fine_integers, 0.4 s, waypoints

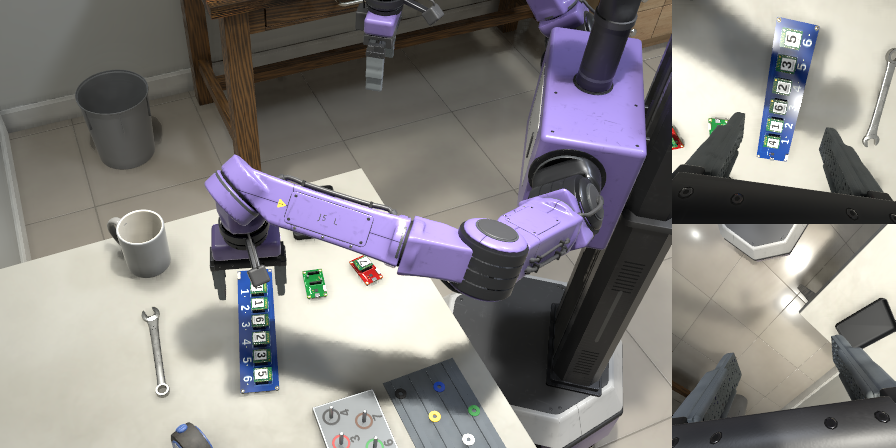R 422 36 226, 0 0 -100, 0 100 0, 94. L 521 495 124, 0 0 -100, 94 35 0, 78. Camera 241 1136 1033, 15 -65 -74, -97 -24 1
42240,3604,22583,-19,-31414,2,9400,52108,49515,12394,-17939,-25784,17,7800

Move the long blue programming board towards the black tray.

42234,3586,22591,-25,-31416,7,9400,52019,49542,1300,-17952,-25799,18,7800
